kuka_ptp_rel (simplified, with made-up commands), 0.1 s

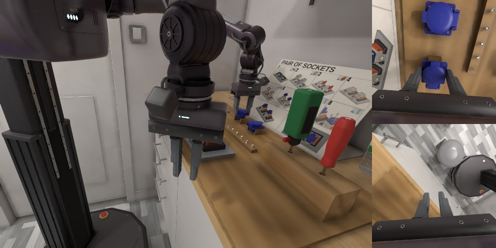R joints 104 47 -116 106 -72 5 60, 468 -223 116, 1 0 -100, -100 5 -1, 19. L joints 95 31 -124 60 -64 19 -117, 604 296 58, 0 0 -100, -87 -49 0, 50. Torso joints 838. Base. Camera 512 -476 317, -17 90 -41, 98 21 5

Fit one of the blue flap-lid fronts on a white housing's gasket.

L: PTP_REL {A1 1.38, A2 1.02, A3 1.27, A4 2.17, A5 -2.02, A6 -0.27, A7 3.07}
L: GRIP(46.9)
